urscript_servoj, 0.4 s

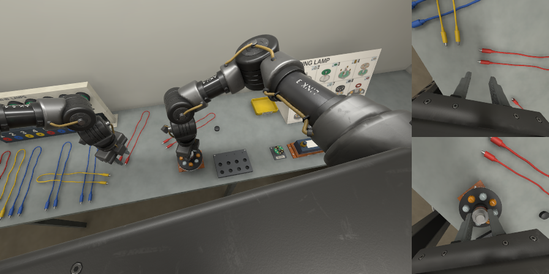R joints 79 1 -113 94 -67 -13 -60, 424 -28 884, 0 0 -100, 89 -47 0, 33. L joints 83 30 -120 98 -57 -10 33, 479 240 881, 0 0 -100, 83 -56 0, 41. Torso joints 864. Base. Head -15 60. Camera 115 -17 1543, 48 -13 -87, -26 -97 0
servoj([1.3739, 0.0239, -1.9779, 1.6382, -1.1748, -0.2224, -1.0473]) # right
rq_move(179) # right
servoj([1.4538, 0.5151, -2.0950, 1.7131, -1.0034, -0.1743, 0.5836]) # left
rq_move(161) # left
set_torso([0.864])
set_base([0.000, 0.000, 0.0000])
set_head([-0.2626, 1.0461])

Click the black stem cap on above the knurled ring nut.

servoj([1.3279, 0.0408, -1.9090, 1.6202, -1.2364, -0.2559, -0.1829]) # right
rq_move(191) # right
servoj([1.4509, 0.5140, -2.0958, 1.7091, -1.0011, -0.1749, 0.5811]) # left
set_torso([0.865])
set_base([0.000, 0.000, 0.0001])
